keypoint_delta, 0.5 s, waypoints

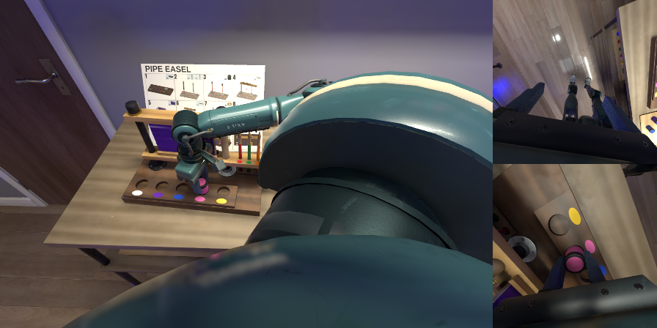R -132 518 386, 0 100 0, -36 0 -93, 35. L -388 255 -33, 0 100 0, 56 0 83, 110. Base. Head -56 48. Camera 592, 0 74 67, 100 0 0

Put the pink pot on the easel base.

R501511501486500466511499531 L500500500 B500500500
